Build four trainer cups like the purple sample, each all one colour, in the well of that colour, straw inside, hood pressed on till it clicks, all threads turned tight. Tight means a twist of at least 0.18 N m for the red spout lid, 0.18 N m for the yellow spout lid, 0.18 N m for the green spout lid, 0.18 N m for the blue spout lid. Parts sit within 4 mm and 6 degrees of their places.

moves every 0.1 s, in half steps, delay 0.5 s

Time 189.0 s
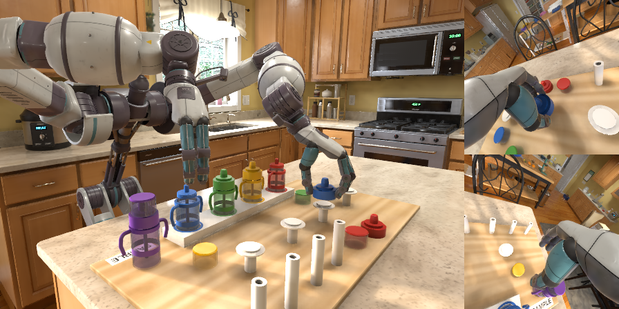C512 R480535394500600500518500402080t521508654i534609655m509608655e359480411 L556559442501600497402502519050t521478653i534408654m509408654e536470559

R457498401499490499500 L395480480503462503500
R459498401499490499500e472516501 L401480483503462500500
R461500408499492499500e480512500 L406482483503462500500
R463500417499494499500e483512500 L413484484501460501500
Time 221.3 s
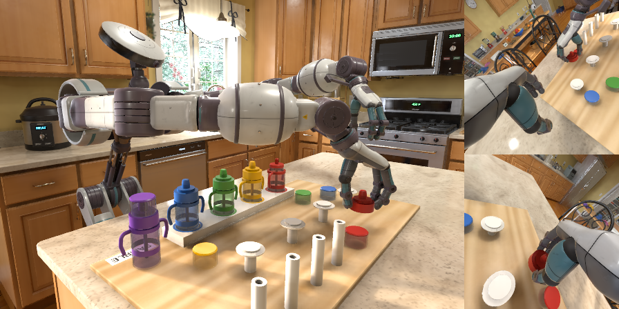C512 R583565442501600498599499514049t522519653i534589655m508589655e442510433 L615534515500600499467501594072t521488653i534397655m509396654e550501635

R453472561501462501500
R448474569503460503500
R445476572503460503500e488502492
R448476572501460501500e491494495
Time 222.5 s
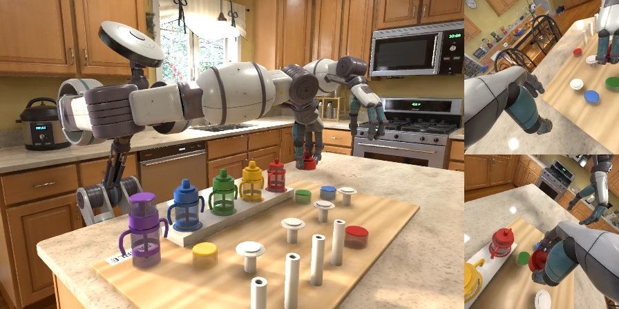C512 R555549479502600499557500582049t522519653i534589655m508589655e435511427 L615534515500600499467501594072t521488653i534397655m509396654e550501635

R453496563500486503500e493500496
R462502549501490501500e496502496 L500498500
R477512527501492501500
R493508510501494501500
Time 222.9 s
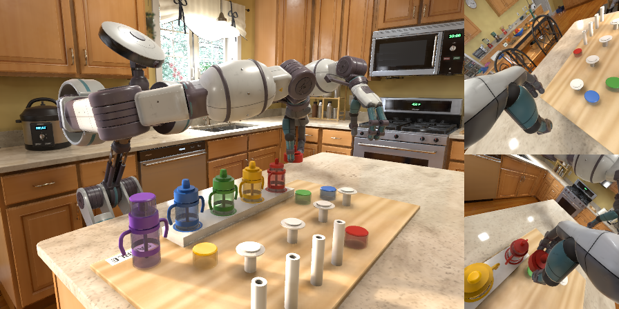C512 R547546489501600499533500594049t522519653i534589655m508589655e437511429 L615534515500600499467501594072t521488653i534397655m509396654e550501635

hold
R501500501501500501500
R499500501
hold
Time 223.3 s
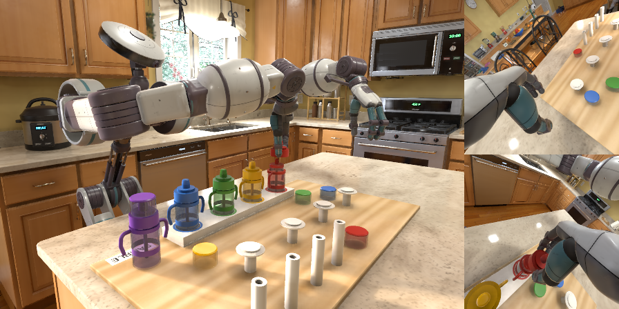C512 R538546500501600499523501597049t522519653i534589655m508589655e436512428 L615534515500600499467501594072t521488653i534397655m509396654e550501635

hold
R497510497510500493500
R494522497517500488500
R494532497514500491500
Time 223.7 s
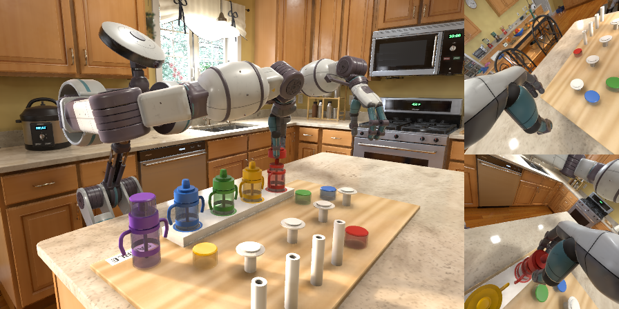C512 R538547501500600499521500598049t522519653i534589655m508589655e437512428 L615534515500600499467501594072t521488653i534397655m509396654e550501635

R499534499
R500530503503500500500e494516497
R500524503e494510497
R500526500e500510500
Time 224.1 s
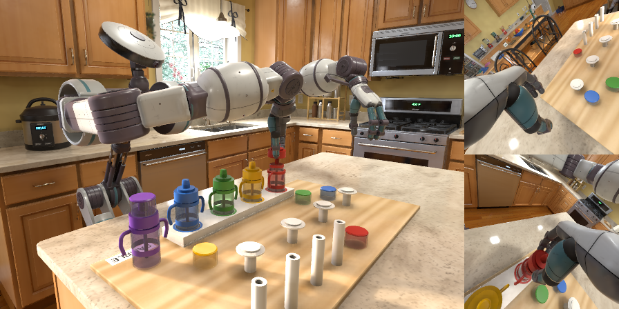C512 R538548501503600504521496598049t522519653i534589655m508589655e434517426 L615534515500600499467501594072t521488653i534397655m509396654e550501635

R500532500500502500500
R501532501499516501500
R503534500500532503500
R500534500500552503500e455486471
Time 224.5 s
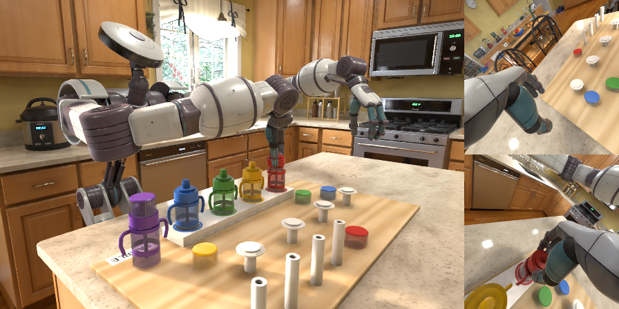C512 R537554501506599509521490597049t522519653i534588655m508588654e432521425 L615534515501600499467501594072t521488653i534397655m509396654e550501635

R500532500500566503500e451464470
R500520500501572501500
R499506501501570499500
R497508503500566497500
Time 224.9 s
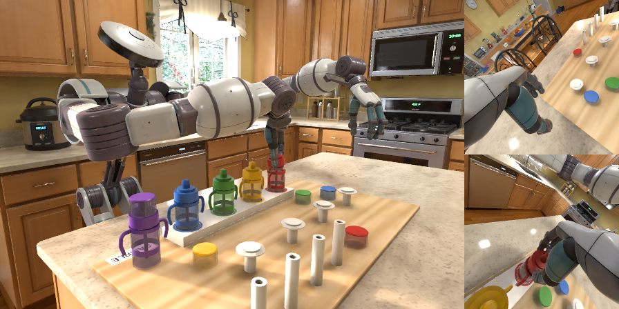C512 R537554501508599508529490595049t521519653i534588654m508588654e429521423 L614533515501600499467501594072t521488653i534397655m509396654e550501635

R499508501500564497500e486482495
R501510501501566499500e501534499
R503510500500570500500e516552504
R503510500499574499500e534530516
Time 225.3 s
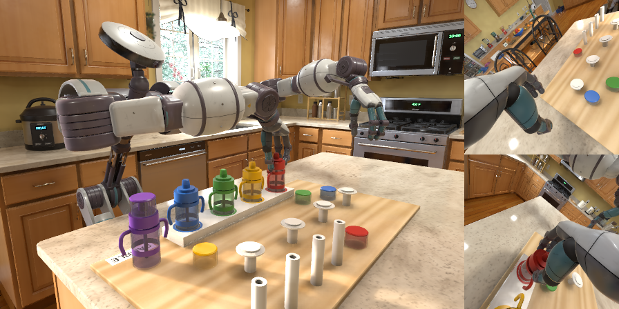C512 R538557501509600504569491572048t520520653i535588654m508589655e420510418 L615534515500600499467501594072t521488653i534397655m509396654e550501635

R501510501497582500500e547500526
R500510503497588500500e563486538
R503510503496594499500e582480556 Le499492501
R501510501496602502500e597478573
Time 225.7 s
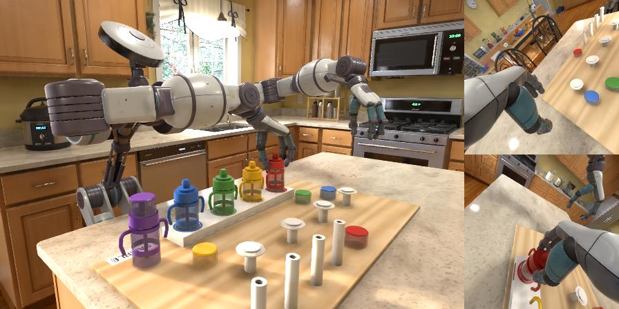C512 R537557501510599501592490538048t520520653i535588654m508589655e419510418 L615533515501600499467501594072t521488653i534397655m509396654e550501635

R503510503496606502500e601458585
R503510503494606503500e597410598
R503510503494606503500e585372614
R501510501496606504500e574366625
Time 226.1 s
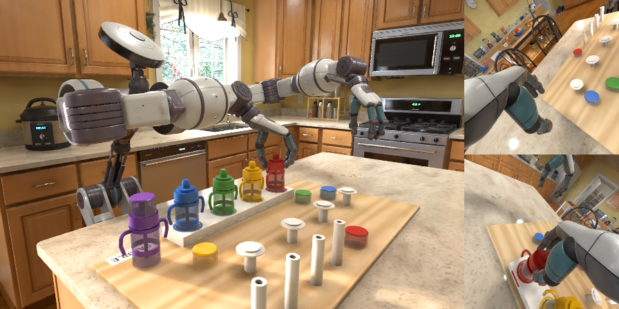C512 R538557501509599495596490472048t520520653i535589654m508589655e432511425 L615534515501600499467501594072t521488653i534397655m509396654e550501635

R501508499496606504500e565422612
R503508497496606504500e563480596
R503508497497596503500e549484582
R501508499497584503500e536472576
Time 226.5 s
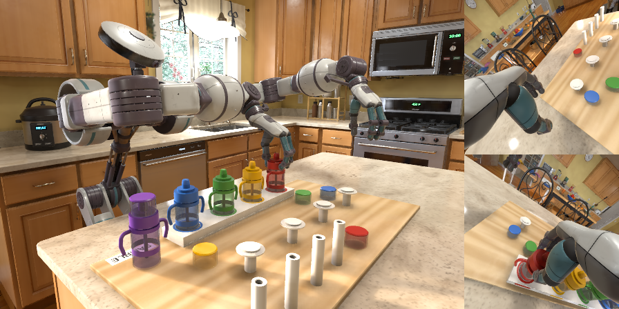C512 R538558501504600491550491414048t520520653i535589654m508589655e450494444 L615534515500600500467500594072t521488653i534397655m509396654e550501634

R500508500497556503500e522480552
Re512494525
hold
R500508497500500503500
